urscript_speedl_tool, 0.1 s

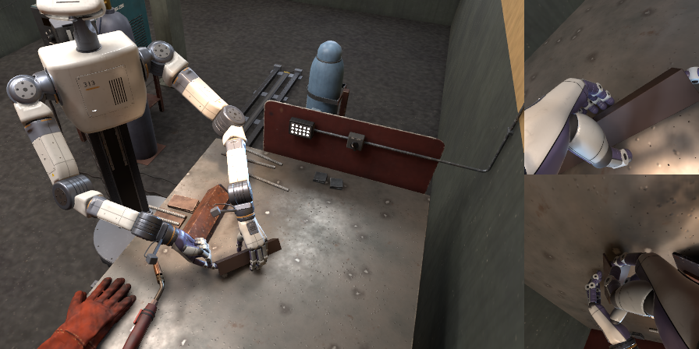R -122 978 715, 100 0 4, 0 100 0, 0, tips 33 78 94, 29 109 122, 5 41 64, -10 38 59, -22 37 55. L -33 1073 759, -13 98 -11, -57 1 82, 72, tips 15 -4 124, 21 -90 125, 4 -91 125, -12 -91 122, -27 -92 108. Base. Camera 1091, 1 68 74, 100 -2 0

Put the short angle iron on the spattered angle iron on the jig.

speedl(in_tool([0.000, 0.000, 0.000, 0.00, 0.00, 0.00]), a=5) # right
rq_move(255) # right
set_thumb([0.000, 0.000, 0.000]) # right
set_index([0.000, 0.000, 0.000]) # right
set_middle([0.000, 0.000, 0.000]) # right
set_ring([0.000, 0.000, 0.000]) # right
set_little([0.000, 0.000, 0.000]) # right
speedl(in_tool([0.000, 0.000, 0.000, 0.00, 0.00, 0.00]), a=5) # left
rq_move(83) # left
set_thumb([0.000, -0.066, 0.000]) # left
set_index([0.000, 0.055, 0.000]) # left
set_middle([0.000, 0.056, 0.000]) # left
set_ring([0.000, 0.064, 0.000]) # left
set_little([0.001, 0.050, 0.009]) # left
set_base([0.000, 0.000, 0.00])
